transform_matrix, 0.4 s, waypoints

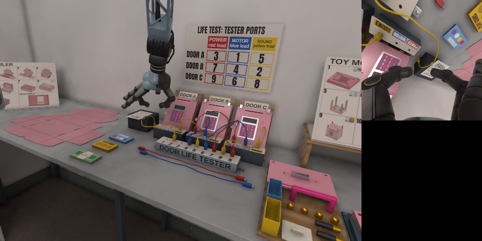R 506 679 151, -2 36 -93, -99 13 7, 40, tips 0 -33 158, 30 125 157, 0 30 160, -30 125 157. Base. Camera 375 -188 402, 27 90 -34, 96 -27 5
matrix: -0.146 -0.989 -0.021 0.506 -0.925 0.129 0.357 0.679 -0.350 0.072 -0.934 0.151; gripper: 0.040; thumb: 0.000 -0.033 0.158; index: 0.030 0.125 0.157; middle: 0.000 0.030 0.160; ring: -0.030 0.125 0.157
base: 0.000 0.000 0.000

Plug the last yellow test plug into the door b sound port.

matrix: -0.514 -0.858 0.009 0.482 -0.823 0.495 0.278 0.684 -0.243 0.136 -0.960 0.157; index: 0.030 0.124 0.157; middle: 0.000 0.031 0.160
